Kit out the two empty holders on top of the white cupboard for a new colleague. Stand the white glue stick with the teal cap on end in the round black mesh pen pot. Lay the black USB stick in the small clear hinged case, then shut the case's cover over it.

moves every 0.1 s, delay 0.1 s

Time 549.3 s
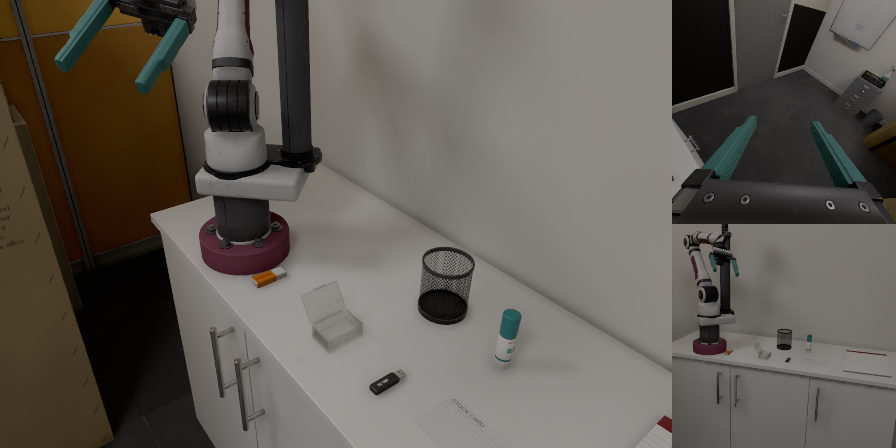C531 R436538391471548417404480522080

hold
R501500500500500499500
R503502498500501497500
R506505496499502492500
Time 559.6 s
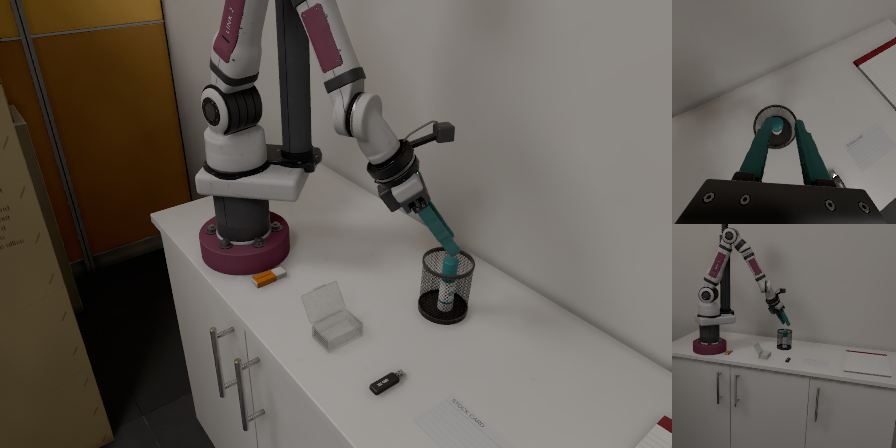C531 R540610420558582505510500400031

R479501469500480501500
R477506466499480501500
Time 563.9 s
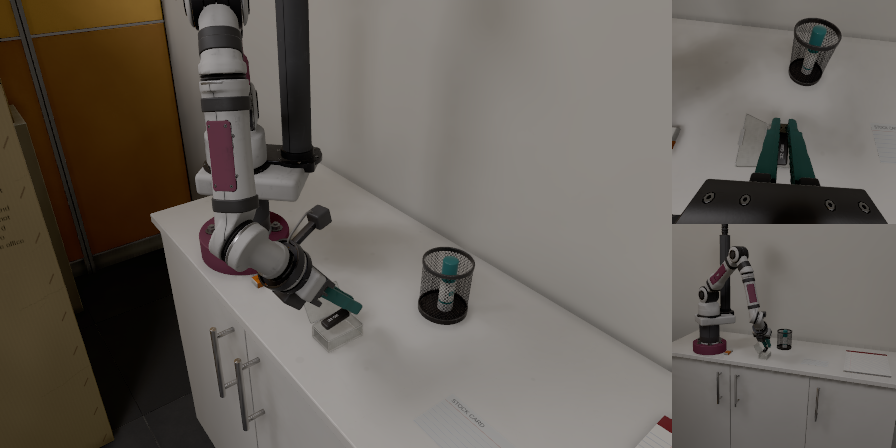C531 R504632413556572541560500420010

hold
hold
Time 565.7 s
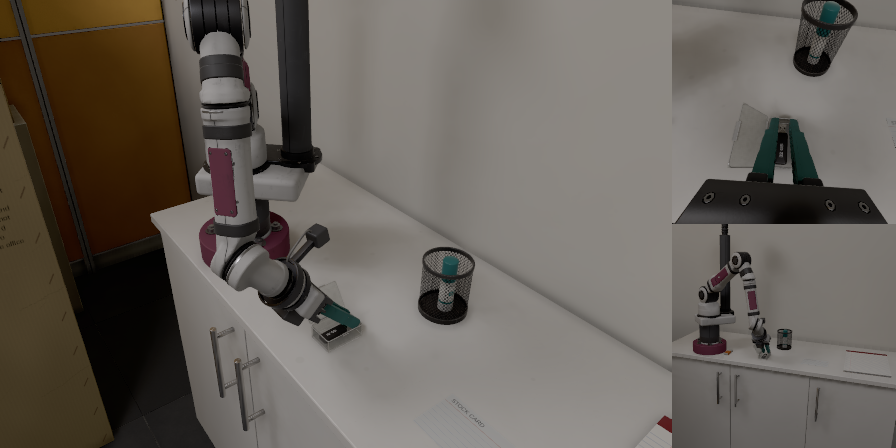C531 R503639413555572542561500420015

R495481497496500497500
R484479491492500494500
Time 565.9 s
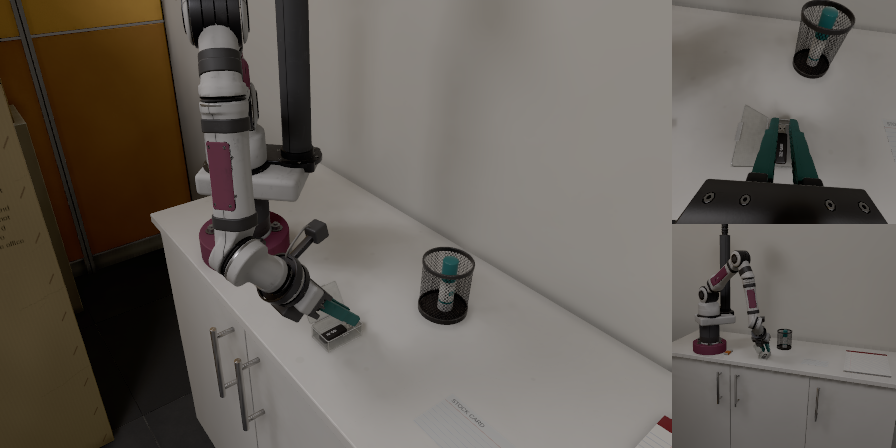C531 R503635413556572540560497420015

R472482486489500491500
R464486484487499489500
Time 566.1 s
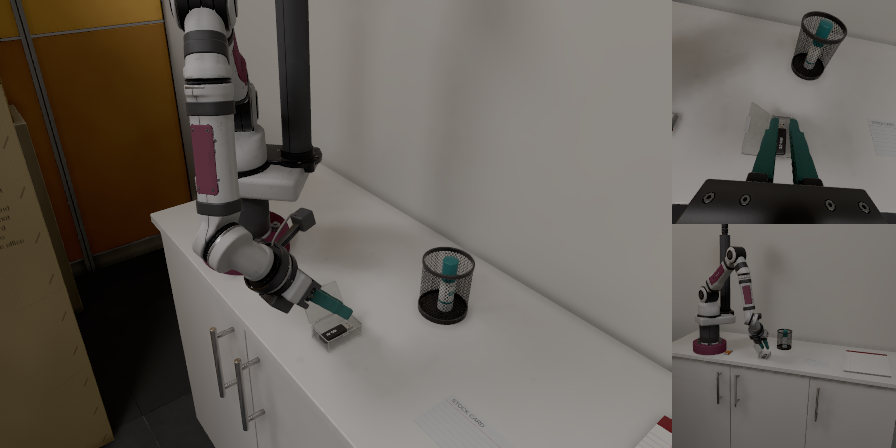C531 R497632410561571534560487421015

R462490485486499489500
R469494493485499489500
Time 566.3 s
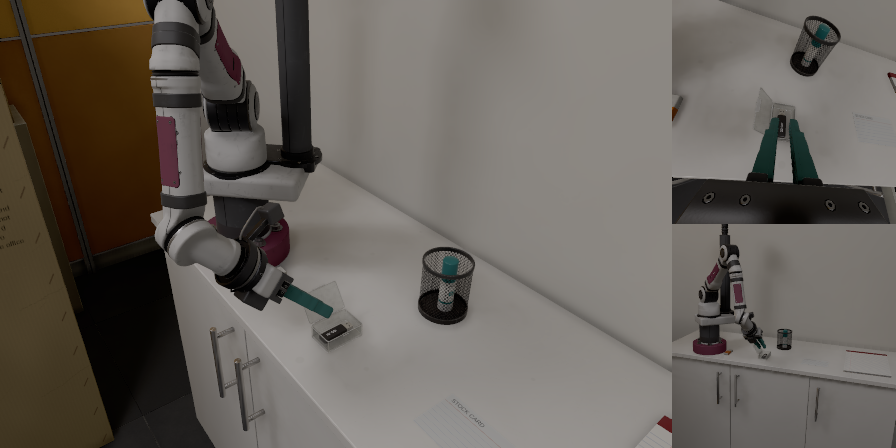C531 R490629406567569528558474423015

R477497502485500489500
R484499509486500490500
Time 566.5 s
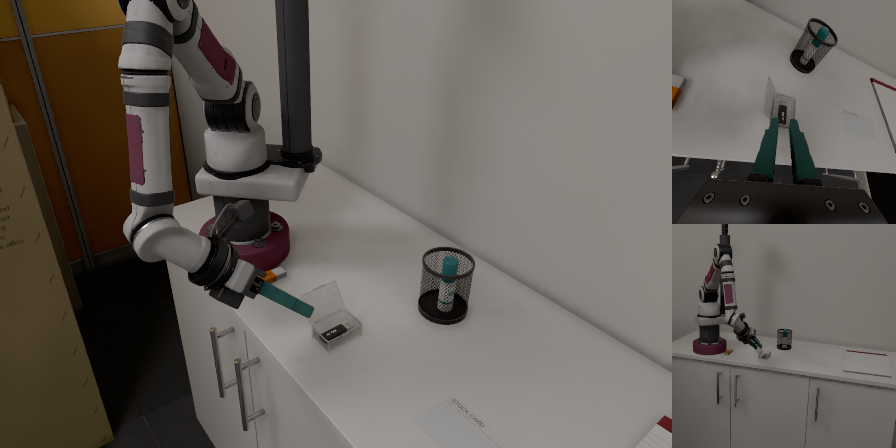C531 R485628406573566520555461426015

R489501513488499491500
R493501512490499493500
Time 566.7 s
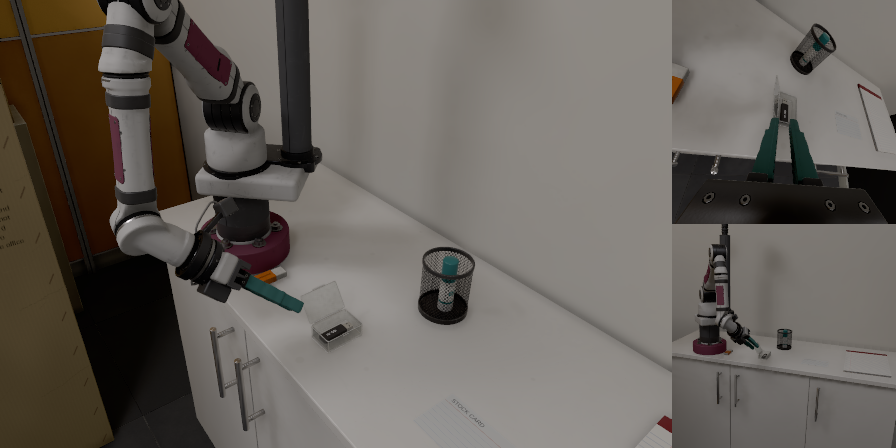C531 R482628409577562515552451430015

R496501509493499495500
R498501505496499497500
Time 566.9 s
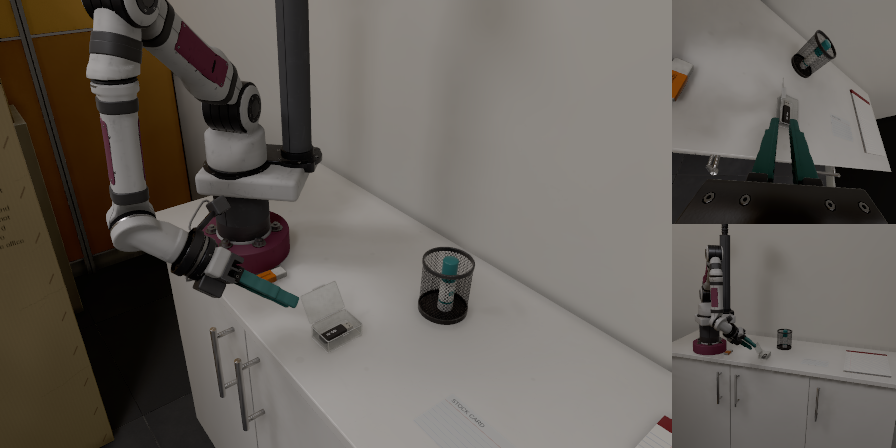C531 R481628411580559511550445434015

R499501502499500499500
R500500500
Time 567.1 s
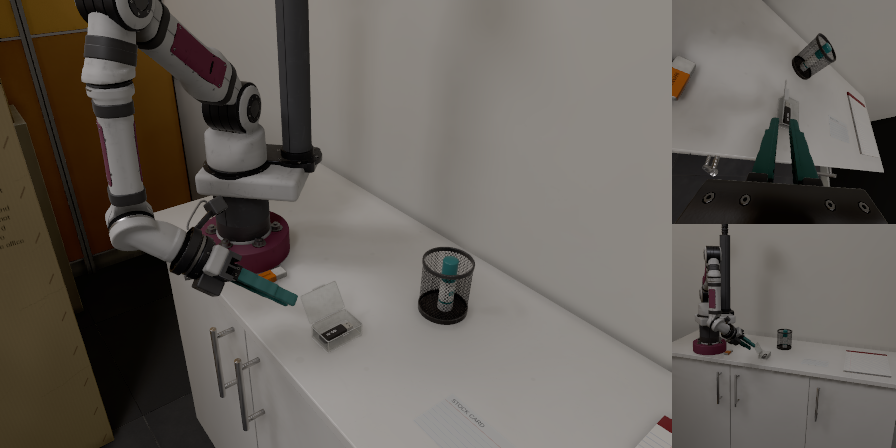C531 R481629411581558511550443434015

hold
R501500500
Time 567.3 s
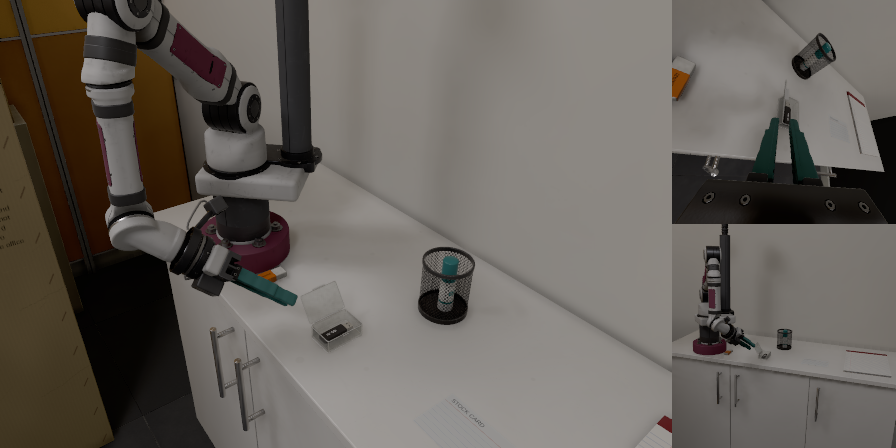C531 R481629411580558511550444434015

R505502502
R510504505
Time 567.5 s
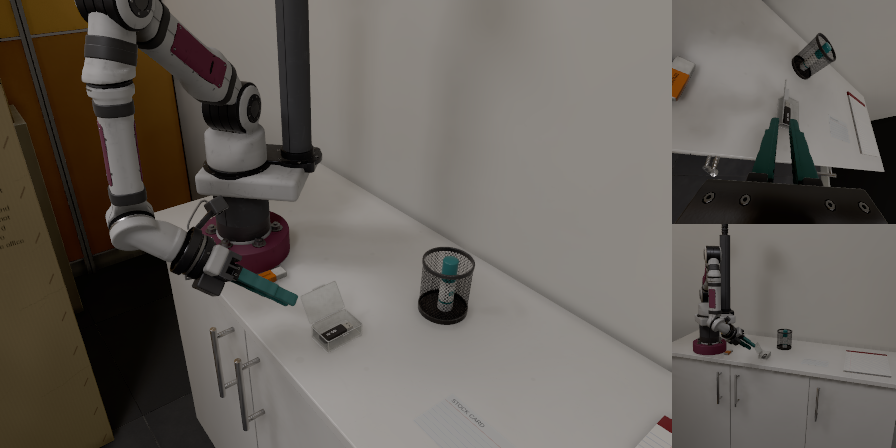C531 R482629411580559511550444434015

R513505507
R513504507
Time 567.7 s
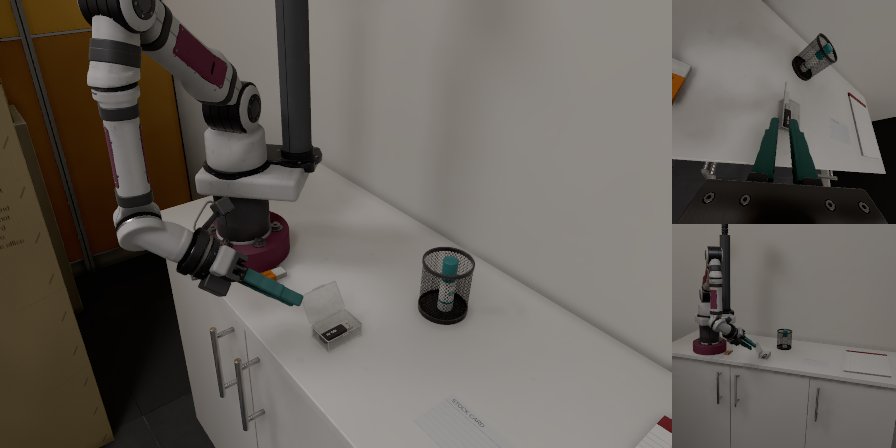C531 R484630413580559511550444434015

R510503506
R508502505
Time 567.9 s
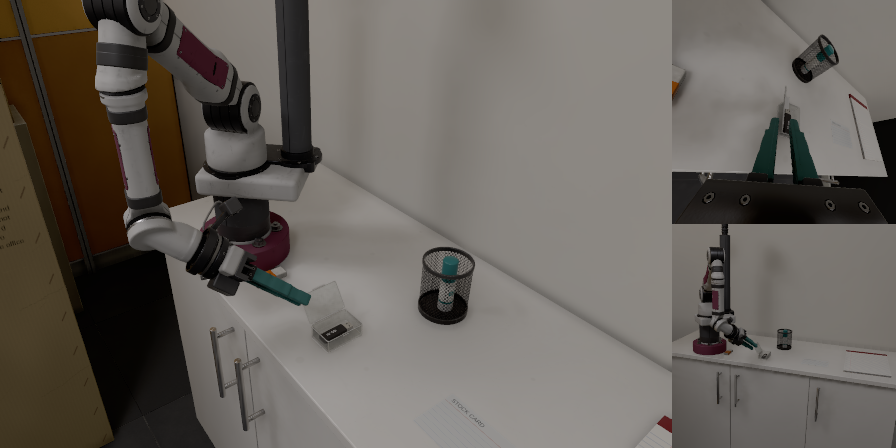C531 R487631414580559511550444434015

R504501503
R502500501500500499500
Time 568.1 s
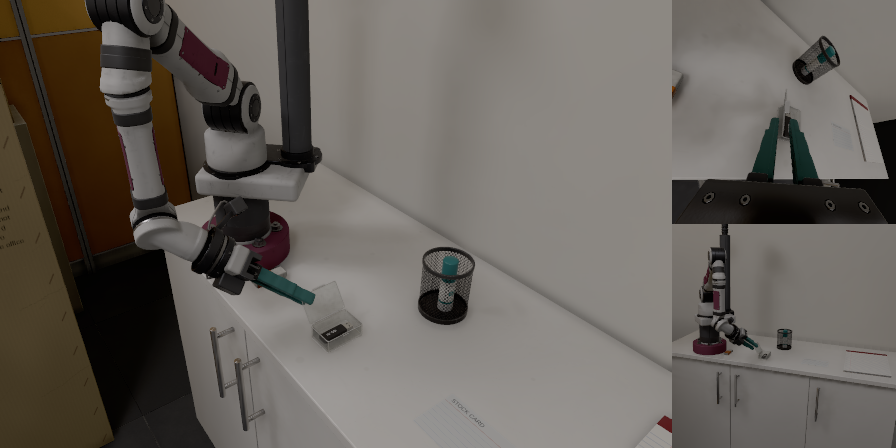C531 R488631415580559511550444434015

hold
R500500500
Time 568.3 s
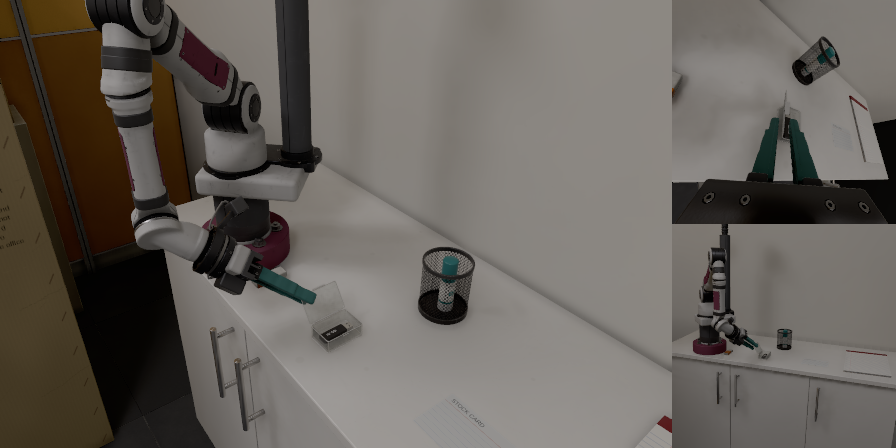C531 R488631415581558511549443434015

R500500500500500500485
hold
hold
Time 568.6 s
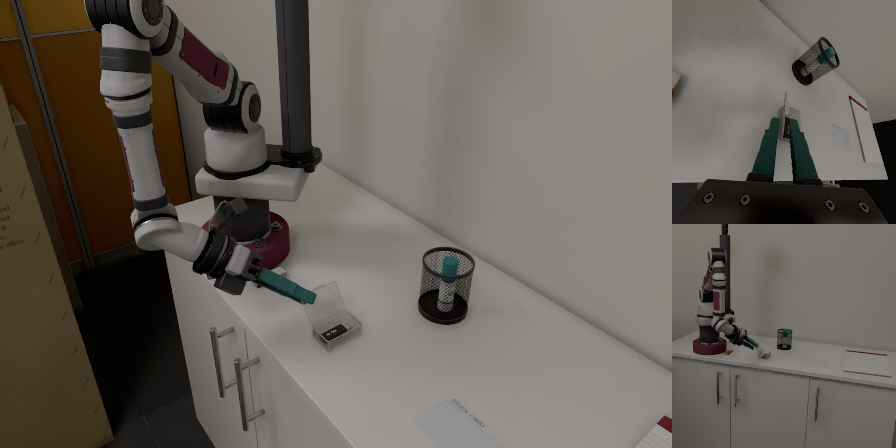C531 R488631415581558511549443434015

hold
hold
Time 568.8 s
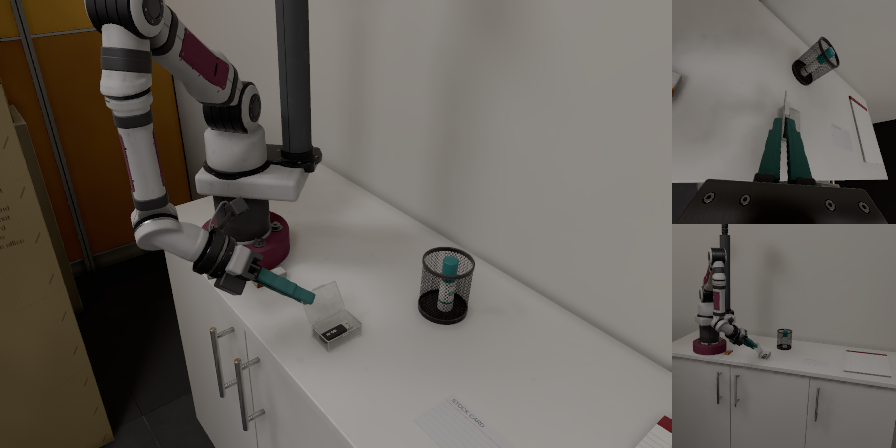C531 R488631415581558511549443434001

hold
hold
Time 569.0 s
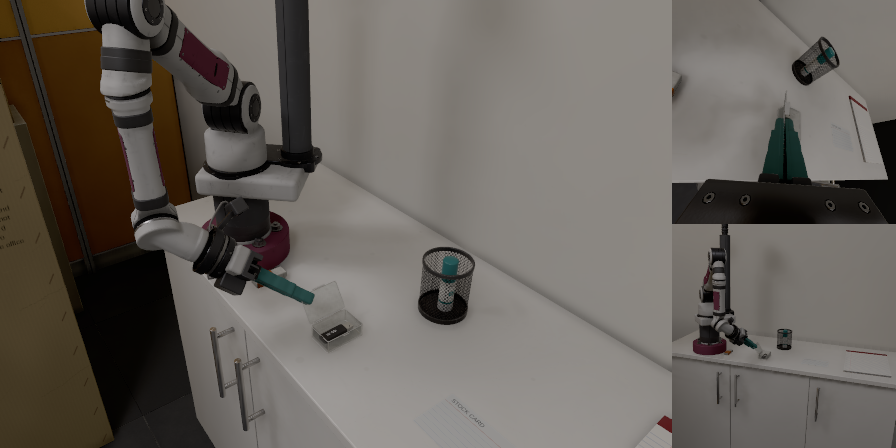C531 R488631415581558511549443434001

R500499499503500503500
R501498498507500506500
R503497497511500508500
